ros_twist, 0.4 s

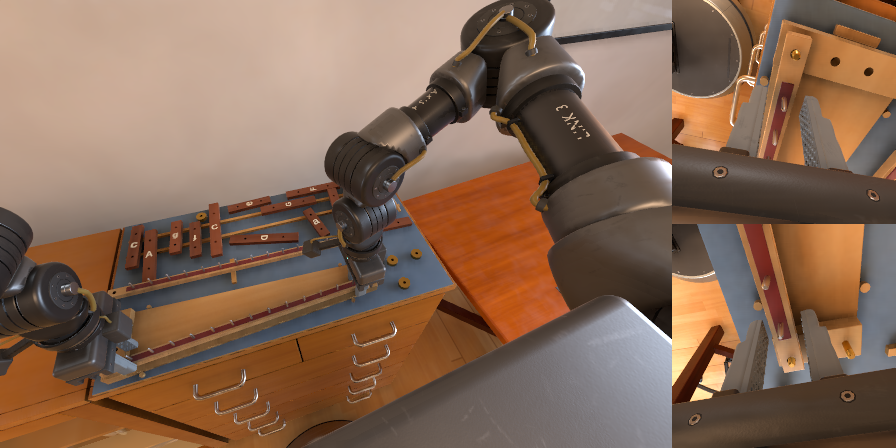R 379 -183 993, 0 0 -100, 100 -4 0, 29. L 394 233 1009, 0 0 -100, 100 -3 0, 29. Base. Camera 122 -30 1522, 60 -25 -76, -39 -92 0

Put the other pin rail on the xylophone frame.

right_twist: {linear: {x: 0.004, y: 0.000, z: 0.041}, angular: {x: 0.00, y: 0.00, z: 0.00}}
right_gripper: {position: 0.029}
left_twist: {linear: {x: 0.008, y: 0.000, z: 0.036}, angular: {x: 0.00, y: 0.00, z: 0.00}}
left_gripper: {position: 0.029}
cmd_vel: {linear: {x: 0.000, y: 0.000}, angular: {z: 0.000}}
